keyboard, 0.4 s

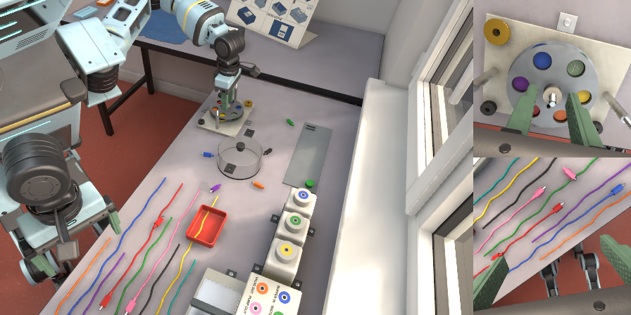R -237 533 270, 0 100 0, -74 0 -67, 110. L 7 669 881, 0 100 0, -36 0 -93, 35. Base. Camera 732, 4 73 68, 100 -6 0

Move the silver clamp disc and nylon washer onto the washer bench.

L> f6
